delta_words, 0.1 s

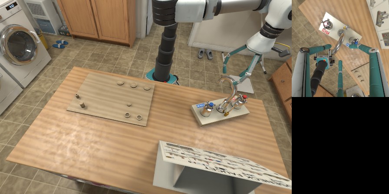R 425 456 463, -4 100 -2, -96 -5 -29, 70, tips 0 -42 200, 35 21 200, -36 21 199. Base. Camera 698, 4 81 59, 100 -5 0

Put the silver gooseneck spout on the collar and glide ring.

R left 41 up 18 away 20 tipaway 0 open 19t500491500i508505500m492505500 B500500500
